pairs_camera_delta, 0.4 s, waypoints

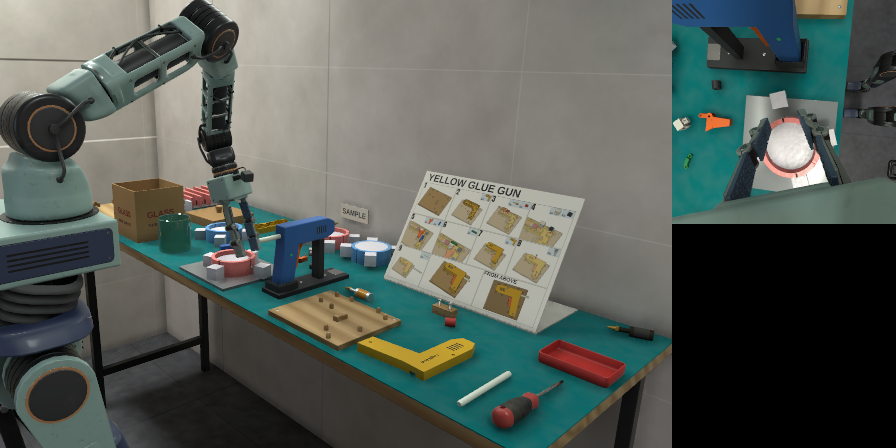R -224 54 1469, 26 96 11, -47 23 -86, 49. Base. Camera 520, 2 -97 -26

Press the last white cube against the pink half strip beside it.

position x=+41 y=+41 z=-12 rotation rx=-0.1 ry=+0.0 rz=+0.1 | base forward=+0 left=+0 turn_left=+0.0
